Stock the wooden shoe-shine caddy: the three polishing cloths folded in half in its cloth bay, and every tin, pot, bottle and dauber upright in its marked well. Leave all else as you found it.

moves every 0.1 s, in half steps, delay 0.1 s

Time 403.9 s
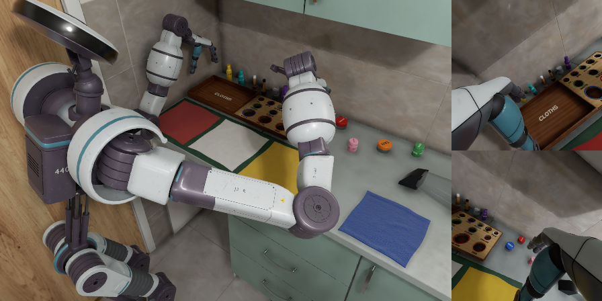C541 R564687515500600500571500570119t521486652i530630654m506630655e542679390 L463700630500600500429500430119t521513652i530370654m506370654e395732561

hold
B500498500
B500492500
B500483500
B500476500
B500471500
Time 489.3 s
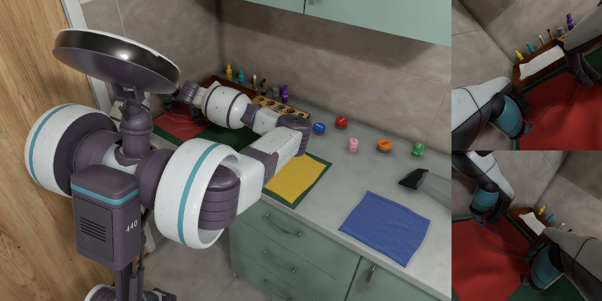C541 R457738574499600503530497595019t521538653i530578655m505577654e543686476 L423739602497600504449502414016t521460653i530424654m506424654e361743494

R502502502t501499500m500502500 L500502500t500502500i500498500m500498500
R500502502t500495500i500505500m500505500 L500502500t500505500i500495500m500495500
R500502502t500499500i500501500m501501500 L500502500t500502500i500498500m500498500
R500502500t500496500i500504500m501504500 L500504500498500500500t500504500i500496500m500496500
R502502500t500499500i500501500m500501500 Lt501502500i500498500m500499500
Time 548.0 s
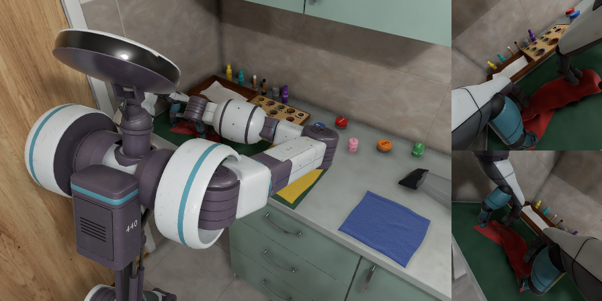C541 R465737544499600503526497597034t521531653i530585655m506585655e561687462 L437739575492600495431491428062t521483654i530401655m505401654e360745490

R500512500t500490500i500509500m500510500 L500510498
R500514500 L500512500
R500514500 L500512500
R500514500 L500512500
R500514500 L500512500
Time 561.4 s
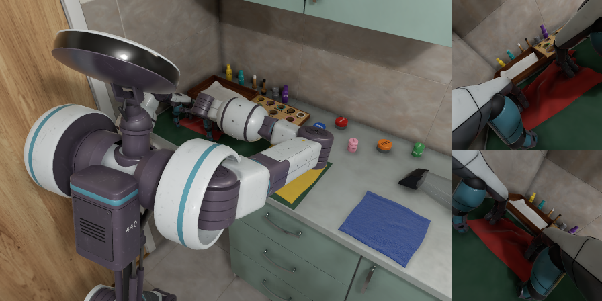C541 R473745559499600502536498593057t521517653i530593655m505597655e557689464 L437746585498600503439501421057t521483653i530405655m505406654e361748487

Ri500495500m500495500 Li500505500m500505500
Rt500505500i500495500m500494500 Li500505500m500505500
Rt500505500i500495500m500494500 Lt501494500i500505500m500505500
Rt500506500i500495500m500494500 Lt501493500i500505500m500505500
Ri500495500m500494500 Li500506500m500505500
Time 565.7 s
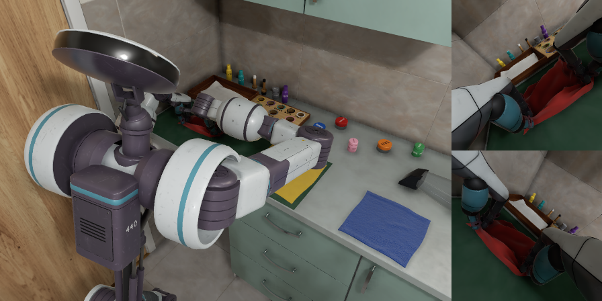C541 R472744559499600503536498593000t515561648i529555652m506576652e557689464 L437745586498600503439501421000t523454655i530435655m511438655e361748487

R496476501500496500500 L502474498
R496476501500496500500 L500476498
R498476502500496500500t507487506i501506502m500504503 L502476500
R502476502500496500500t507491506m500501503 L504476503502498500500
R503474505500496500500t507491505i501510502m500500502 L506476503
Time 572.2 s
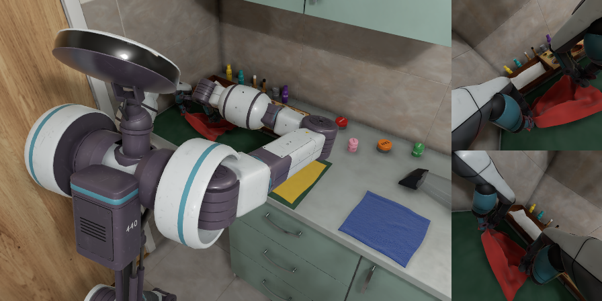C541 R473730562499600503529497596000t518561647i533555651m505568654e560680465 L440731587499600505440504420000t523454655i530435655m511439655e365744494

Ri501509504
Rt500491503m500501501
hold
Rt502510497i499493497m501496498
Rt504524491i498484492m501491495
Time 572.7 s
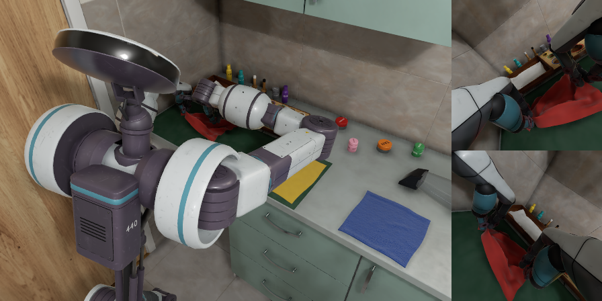C541 R473730562499600503529497596000t517551650i534564656m505569655e560680465 L440731587499600505440504420000t523454655i530435655m511439655e365744494

Rt506531486i497479489m501489494
Rt505523489i495486492
Rt503512494i499495498m501494497
Rt505505497i504497499m502495498
Rt505499500i506502502m501497499
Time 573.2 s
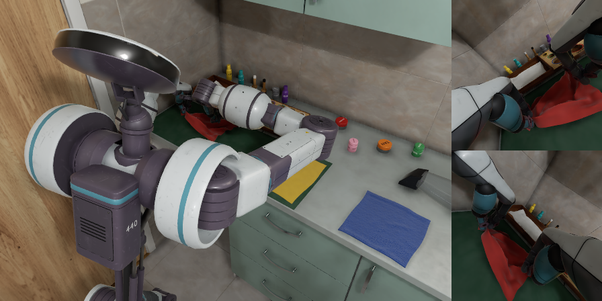C541 R473730562499600503529497596000t516562647i530555651m504569654e560680465 L440731587499600505440504420000t523454655i530435655m511439655e365744494

Rt501493502i502507503m500499500
R498502500t500492503i501508504m500500501
R496504497500502500500t500488503i502511504m500502501
R497506495500504500500t499482504i502516505m500506501
R496506497t500487503i501510503m500502501
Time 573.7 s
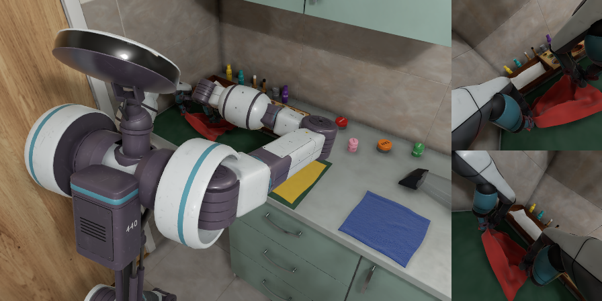C541 R472731561499600503530497595000t517554649i534564655m504570655e559681466 L440731587499600505440504420000t523454655i530435655m511439655e365744494

R494506497500504498500t500491502i500509501m500504500
R494506497t502497501i499506500m501501499
R494506497498504500500t502495501i499504498m501504499
R496506497t502500501i499502498m501500500
R496506497500502500500t502497501i499507499m500502500
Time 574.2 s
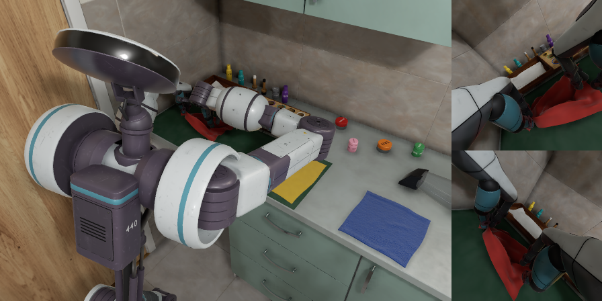C541 R471732560500600503533497594012t519541651i533573657m505575655e558682467 L440731587499600505440504420000t523454655i530435655m511439655e365744494

R496508497500504500500t501499501i498503499m500501500
R496508497t501495501i498505500m500505500
R496508497500504500500t501499501i498500499m500501500
R494508497t501496501i499503500m500504500
R494508499500502498500t501500500i499500499m500500499
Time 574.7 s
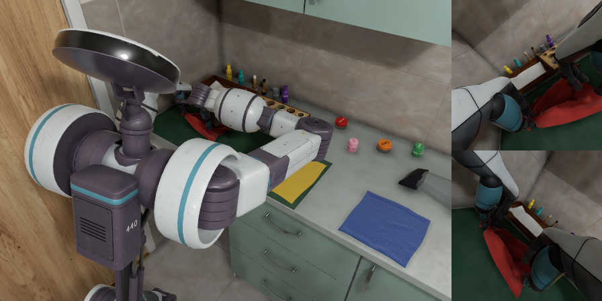C541 R470734560500600503535497593020t520538653i531578655m505578655e557683467 L440731587499600505440504420000t523454655i530435655m511439655e365744494

R494508499498502498500t501497500i499503499m501504499
R494508499498504500500t501500500i499500499m501500500
R494508499t500497500i500503500m500503500
R494508499500502500500t500499500i500501500m500501500
R494508497500504498500t500495500i500505500m500504500
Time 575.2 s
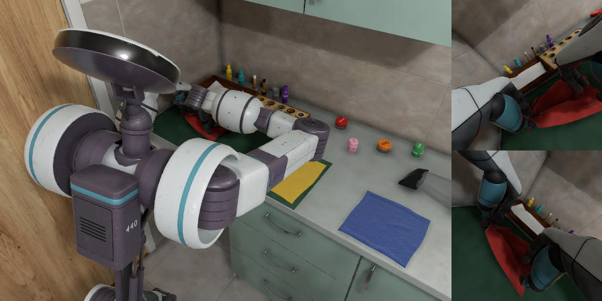C541 R469736559500600502538498593024t521536653i530580654m506581654e555684468 L440731587499600505440503420000t523454655i530435655m511439655e365744494

R494510497t500493500i500507500m500507500
R496512499500502500500t500490500i500510500m500510500
R498512502t500489500i500510500m500510500
R500512502m500507500
R500512500
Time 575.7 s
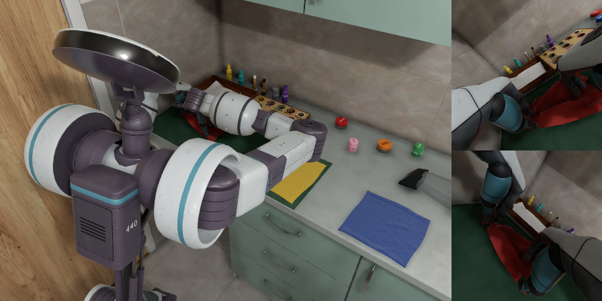C541 R467739559501600502540498592048t521524653i530592654m506592654e553686469 L440731587499600505440504420000t523454655i530435655m511439655e365744494

R500512500
R500512502
R500514502
R500514500
R498512500
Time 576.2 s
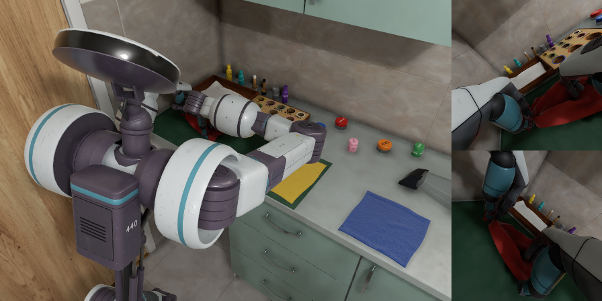C541 R468742559501600502540498592052t521522653i530594654m506594654e553687468 L440731587499600505440504420000t523454655i530435655m511439655e365744494

R498512500
R498510500
hold
Rt501500500
hold
Rt501501500
Rt501505500i500496500m500496500
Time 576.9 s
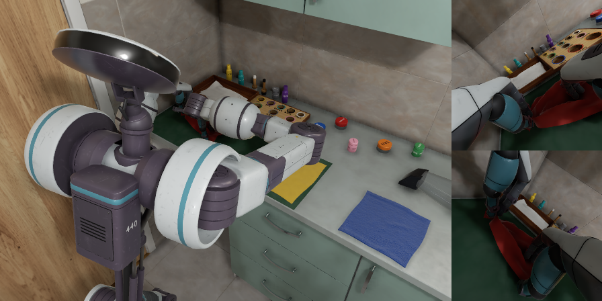C541 R467745559501600502540498592052t521522653i530594654m506594654e552688468 L440731587499600505440504420000t523454655i530435655m511439655e365744494

Rm500495500
Ri500496500
Rt501505500i500496500m500495500
Ri500496500m500495500
Ri500496500
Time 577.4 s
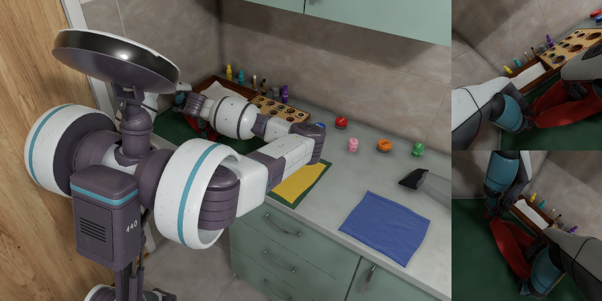C541 R467745559501600502540498592045t521523653i530589654m506588654e552688468 L440731587499600505440504420000t523454655i530435655m511439655e365744494

Rt501506500i500496500m500495500
Ri500496500m500495500
Ri500496500
R502504502t500507500i500496500m500495500
Ri500496500m500495500
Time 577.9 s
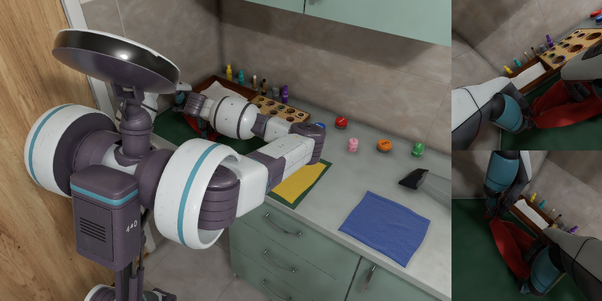C541 R467745559500600502540498592035t521526654i530582654m506580654e552688468 L440731587499600505440504420000t523454655i530435655m511439655e365744494

Rt500508499i500496500m500495500
Rt500509499i500496500m500495500
Ri500496500m500495500
Rt501507500i500496500m500495500
Rt501507500i500495500m500495500
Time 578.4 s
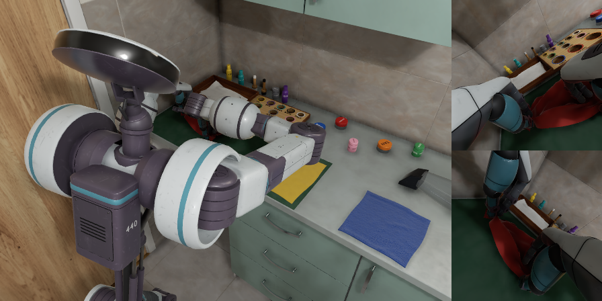C541 R467745559501600502540498592023t521532654i530576654m506573655e553688468 L440731587499600505440504420000t523454655i530435655m511439655e365744494

Rt501507500i500495500m500495500
Rt500508499i500495500m500494499
Rt500508499i500495500m500494499
Rt500508499i500495500m500494499
Ri500495500m500495500
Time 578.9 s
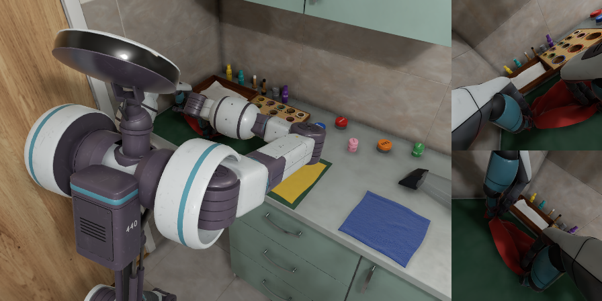C541 R467745559501600502540498592008t521539654i530569655m506565654e553688468 L440731587499600505440504420000t523454655i530435655m511439655e365744494

Rt500507500i500494500m500495500
Rt500506500i500494500
Rt500507500i500494499
Rt500509499
Rt500510499
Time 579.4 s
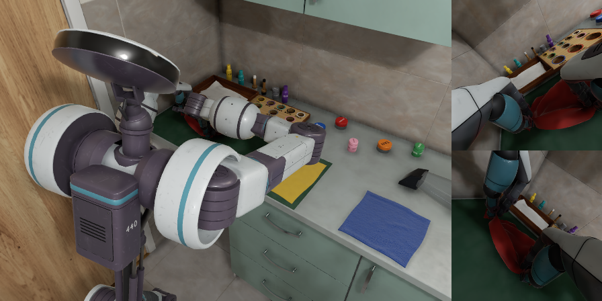C541 R467744559501600502540498592000t521542655i530563655m506562655e553688468 L440731587499600505440504420000t523454655i530435655m511439655e365744494

Rt501515495i500492497m500496498
Rt503529489i499483493m501491496
Rt505541482i498475488m501487493
Rt505541481i498475487
hold
Ri498476488
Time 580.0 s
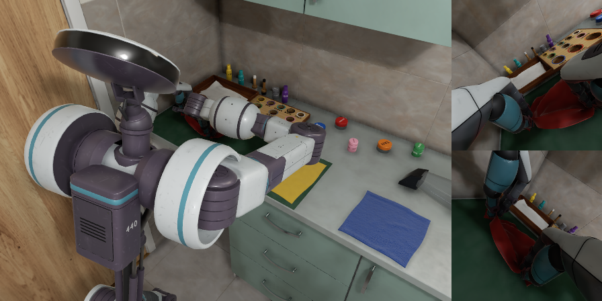C541 R467744559501600502540498592000t521546654i530560654m504557653e552688468 L440731587499600505440504420000t523454655i530435655m511439655e365744494

hold
hold
hold
R502500502500498500500
R502496502
R502490502500496500500 L500498502
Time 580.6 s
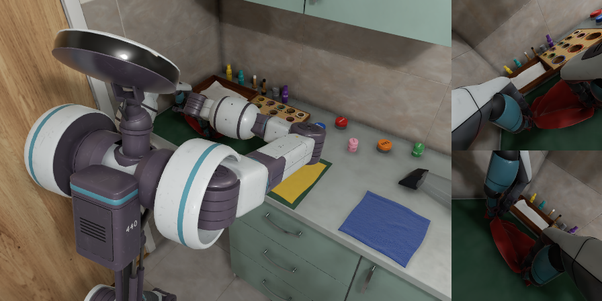C541 R467744559501600502539498592000t521547654i530560654m504557653e553688468 L440731587499600505440504420000t523454655i530435655m511439655e365744494

R502482502500494500500
R501478504500492498500 L500496500
R502478502500492498500 L500496498
R502476502502494500500 L500496500
R503476505502496502500 L500496500
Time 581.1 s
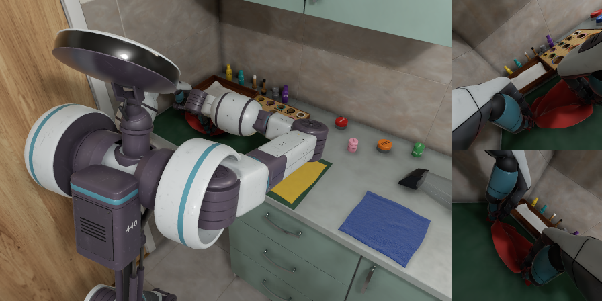C541 R467739560501600502533497594000t521547654i530560654m504557653e555684468 L440730587499600505440504420000t523454655i530435655m511439655e365744495

R503478505500494500500 L500494500
R504478503500494500500 L500494502502500500500
R504478503500496500500e507494497 L500494502
R503478505502496500500 L502494500
R503478505502494500500 L502492500
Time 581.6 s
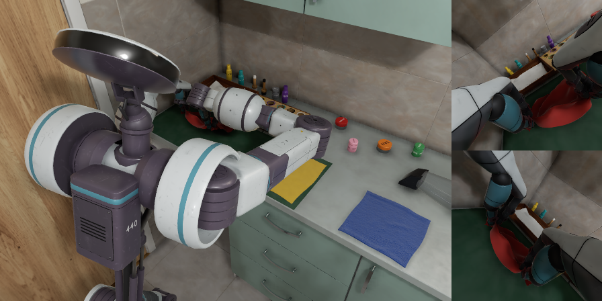C541 R468733561501600503529497596000t521547654i530560654m504557653e556681468 L440729587499600506440504420000t523454655i530435655m511439655e365743495

R505478505 L502492502
R505478505500496500500 L502492502502502500500
R505480505500496500500 L502494502
R507480505502496500500 L502492502
R507482503 L502494502
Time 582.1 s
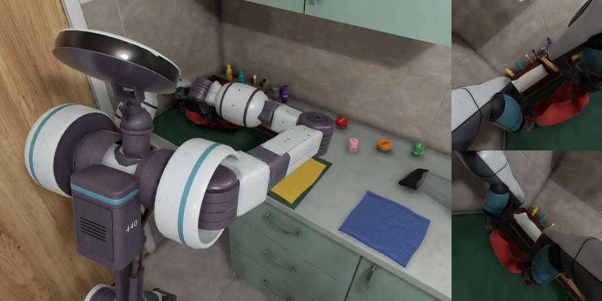C541 R470727563501600504525496597000t520547654i530559654m504557653e558678468 L440726588499600507440505420000t523454655i530435655m511439655e366742497

R507484503 L502494502
R504490503500498498500 L500496502500502500500
R502496502 L500498500
hold
R500500500
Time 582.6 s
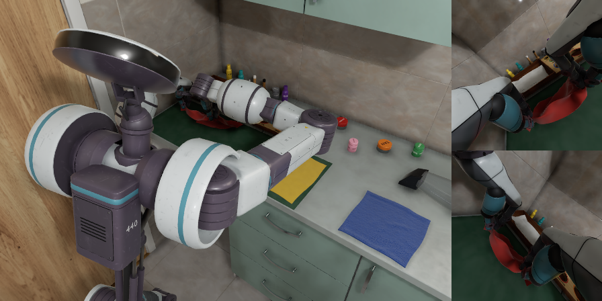C541 R471724563502600505523495597000t520547654i530559654m504557653e559676467 L440725588499600507439505421000t523454655i530435655m511439655e366742498

hold
hold
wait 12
R500494500 L500494502502500498500
R502488502502502500500 L501486504502498498500
R503480505 L501480506
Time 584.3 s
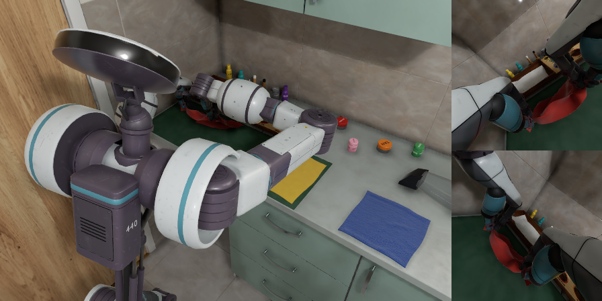C541 R471724563502600505523495597000t520547654i530559654m504557653e559676468 L440725588499600508439506421000t523454655i530435655m511439655e366742497

R503478507502502500500 L501478506500498500500
R502472511 L500474508502498498500
R502468511502502498500 L502470511502496498500
R502466513 L501466515502496498500
R502468513502502498500 L501466515502498498500
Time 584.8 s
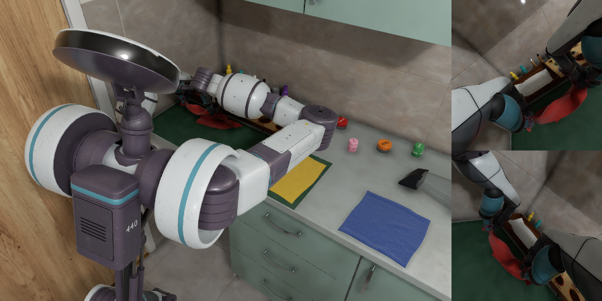C541 R472716566502600507525493597000t520547654i530559654m504557653e559671469 L441717591500600509441508419000t523454655i530435655m511439655e368738502

R501468515504502501500 L499470514502498498500
R501468515504502501500 L499468516
R503468515502502498500 L501470516502498498500
R503470517 L501470516
R501470516502500500500 L501470518
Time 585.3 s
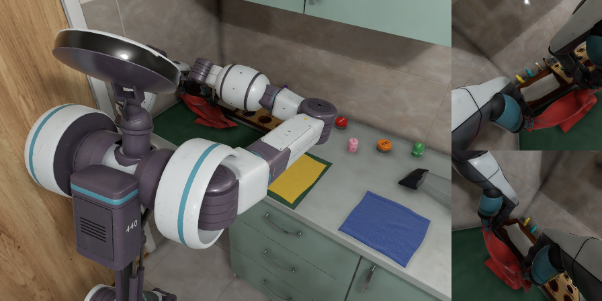C541 R472707570503600509526490596000t520547654i530559654m504557653e557666471 L441709595502599511443510418000t523454655i530435655m511439655e370734508

R499470516502500500500 L499470518502500498500
R501472516502500498500e492492509 L501472518
R501474518502500498500 L498474520
R500474520 L498472522502500500500
R500470522504500501500 L498472522502500498500
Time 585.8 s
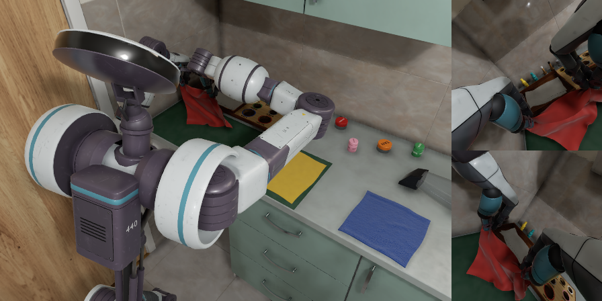C541 R472700575503599511526489596000t520547654i530559654m504557653e555663474 L441701601502599512443511419000t523454655i530435655m511439655e372729513

R500474522 L498474522502500498500
R499474524 L497474524
R497474524502500498500 L497474526
R497476526 L497476528502500498500
R497478526 L497478528
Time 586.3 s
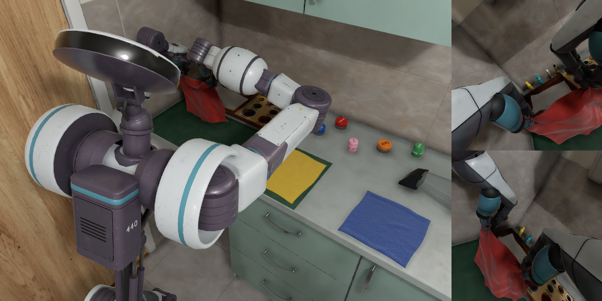C541 R472693580503599512526487596000t520547654i530559654m504557653e553660476 L440694606503599513443512419000t523454655i530435655m511439655e374724517

R497478526502500500500 L495478526
R498482522 L495480524
R498484520 L496482520
R499486516 L499488516502500498500
R498490512 L498492512
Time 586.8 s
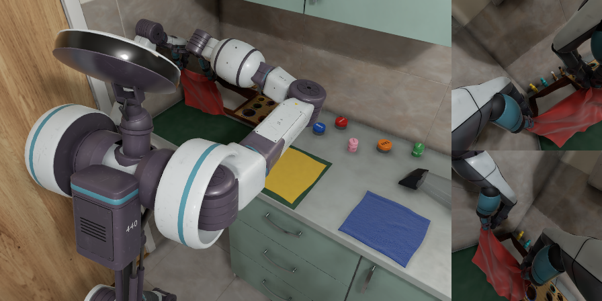C541 R472687587504599513526487596000t520547654i530559654m504557653e549656479 L439688614503599514443513419000t523454655i530435655m511439655e375718522

R499494506 L499496506
hold
L500500500
hold
hold
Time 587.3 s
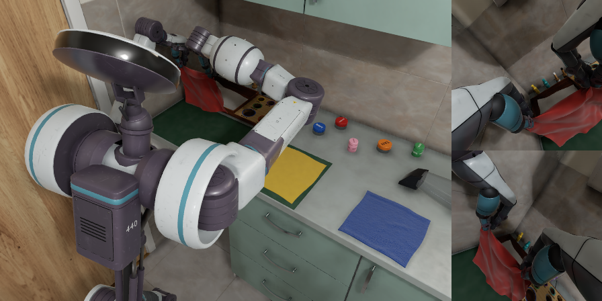C541 R471686589503599513526486596000t520547654i530559654m504557653e548655480 L439688615504599515443514419000t523454655i530435655m511439655e375718522

hold
hold
hold
hold
hold
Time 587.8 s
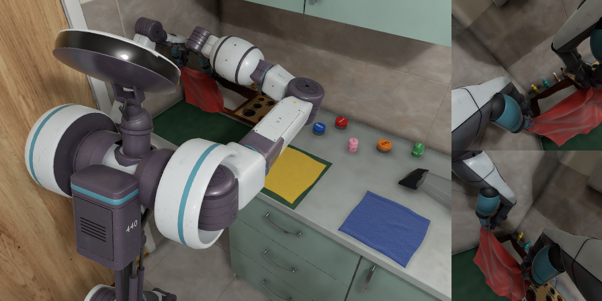C541 R471686589503599513526486596000t520547654i530559654m504557653e548655480 L439688615504599515443515419000t523454655i530435655m511439655e375718522

hold
hold
hold
hold
hold
R501504506 L503504507500498502500
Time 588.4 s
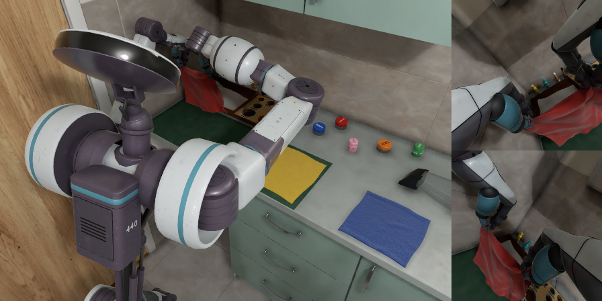C541 R471686589503599513526486596000t520547654i530559654m504557653e548655480 L439688615504599515443515419000t523454655i530435655m511439655e375718522

R504508513500498502500 L504508513
R507514518500496502500 L507512518499498504500
R508516522500494502500 L508514522499496504500
R509518526497492504500 L511516527501496504500
R513518529497492504500 L513518529501496504500
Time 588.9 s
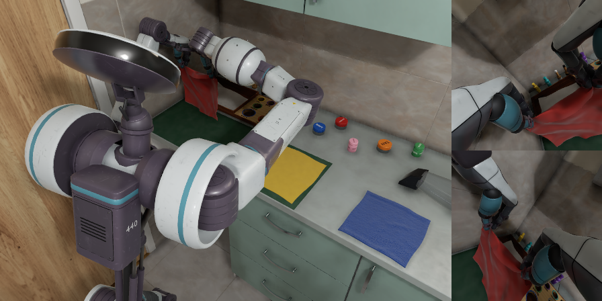C541 R473689593502599512523488597000t520547654i530559654m504557653e548657480 L441690619501599514445512417000t523454655i530435655m511439655e377717523

R514518531499494504500 L514518531501496504500
R516518532499496504500 L516518532501496504500
R519518530 L519518530
R521514530502498500500 L521514530
R523512531502498500500 L521512530
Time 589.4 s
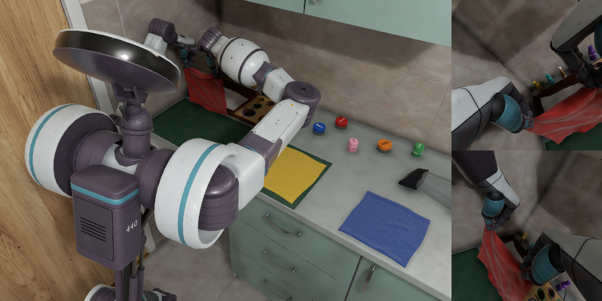C541 R477694601499599510519490598000t520547654i530559654m504557653e546659481 L445695628497599514447510416000t523454655i530435655m511439655e381714525

R523510531 L523510529
R523510529 L525510531
R525508531e489508504 L527508532
R527508532e487508506 L525510531
R527510532 L525508531
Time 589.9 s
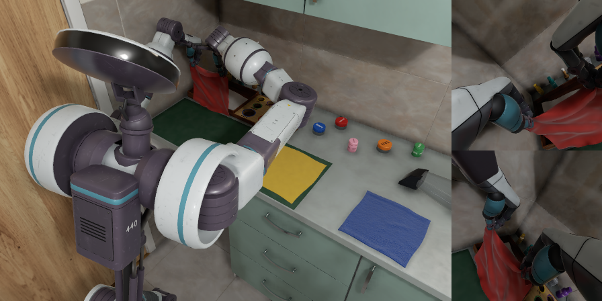C541 R484697611498599511518490598000t520547654i530559654m504557653e543660482 L452698637497599514447510416000t523454655i530435655m511439655e388709528

R525514529 L523510531
R523514529 L523512529
R521514527 L523514527
R522516525 L521518527
R520522524 L520520524
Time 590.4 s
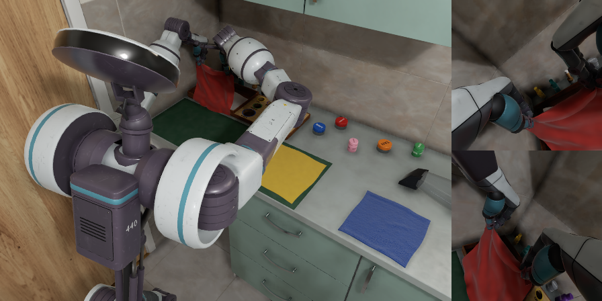C541 R490700617498599511518490598000t520547654i530559654m504557653e540661484 L458702644497599514447510416000t523454655i530435655m511439655e393705530

R520524524 L520522524
R518526524 L518526522
R516526521 L516528521
R515524517 L515526519
R513522515 L511522514
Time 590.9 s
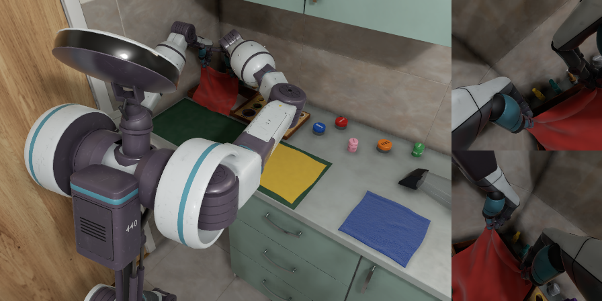C541 R495707624498599511518490598000t520547654i530559654m504557653e537663485 L463708650497599514447510416000t523454655i530435655m511439655e398703531

R510518512 L510516510
R505514507 L507512507
R502508502 L503508505
hold
R502500500
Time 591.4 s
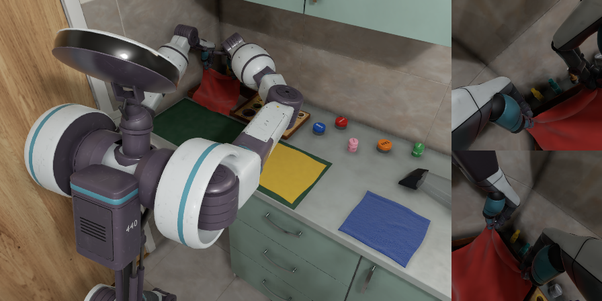C541 R497711626498599511518489598000t520547654i530559654m504557653e535665486 L465712652497599515447511416000t523454655i530435655m511439655e400702531

hold
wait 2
R503498505 L503500505
R507498507 L507498507
R510496512 L510496512
R513496515 L513496515
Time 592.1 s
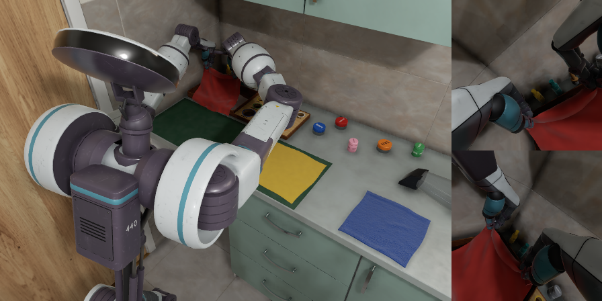C541 R498711627498599511518489598000t520547654i530559654m504557653e533664487 L466712654497599515447511416000t523454655i530435655m511439655e401700532

R513496517 L515496517
R513496517 L515494517
R515494517 L515496515
R515494517 L515494515
R515494515 L513494517
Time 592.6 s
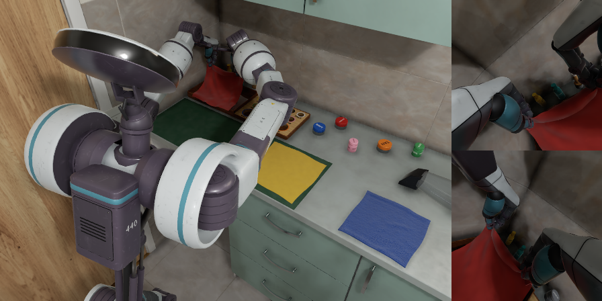C541 R502709632498599511518490598000t520547654i530559654m504557653e529662489 L470710658497599514447510416000t523454655i530435655m511439655e406694534

R513496515 L513496517
R513496517 L515494517
R513496517 L515496515
R511496514 L511494514
R508496510 L508498510
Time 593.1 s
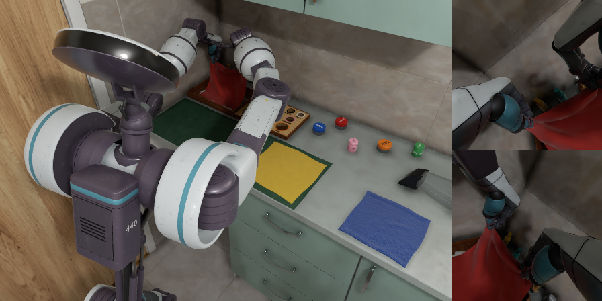C541 R506708636498599511518490598000t520547654i530559654m504557653e524660491 L474709662497599514447510416000t523454655i530435655m511439655e411687536

R505498505
hold
hold
hold
hold
hold
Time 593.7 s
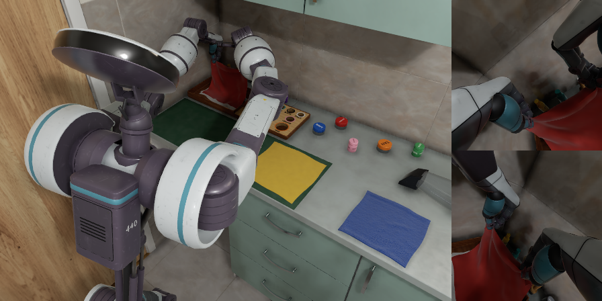C541 R506708637498599511518489598000t520547654i530559654m504557653e523660492 L475709663497599515447511416000t523454655i530435655m511439655e411686536

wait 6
R502508500 L502508502498498500500
R504516503498500500500 L503516505
R503524505e484496507 L505524505498500502500
R503528505498500502500e486492510 L505528505
R506532503498500502500e486494508 L504532503498500502500
R504534501498500502500e484506507 L504536501
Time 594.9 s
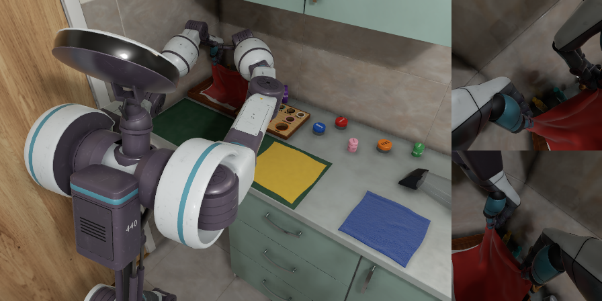C541 R507713638498600510518491598000t520547654i530559654m504557653e520659493 L475714664496599513447509416000t523454655i530435655m511439655e413685536

R504530501498500500500e485510503 L504532501500500502500
R502532498e491514504 L502532498
R499532496e502516498 L501532496
R498530491e515518497 L498530491
R493526484500500500500 L491526484
